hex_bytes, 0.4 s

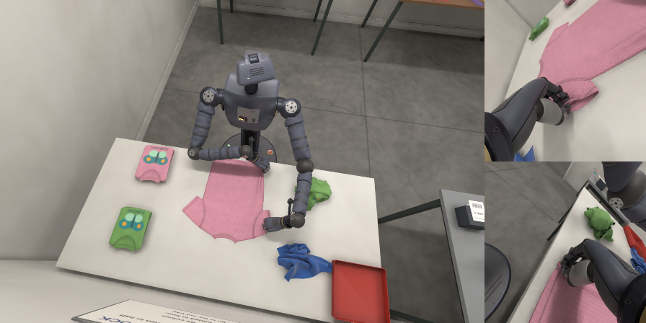R 132 1283 557, 1 100 0, 98 -1 -17, 0, tips 16 49 119, 20 60 125, 5 58 124, -12 57 122, -27 58 109. L 161 1283 204, -3 100 0, 100 3 0, 0, tips 18 -47 120, 22 -60 125, 4 -56 123, -12 -56 122, -27 -58 109. Base. Camera 1298, 0 91 42, 100 -1 0

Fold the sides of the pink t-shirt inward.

7F57E87FF800800800FFF80883D7DA7FC7D77E17FE7E37F18007DA8007FE7DB8008027E47FE800800800FFF8067BE7DC7F881C7F680981B7FF80081880080481E800800800800
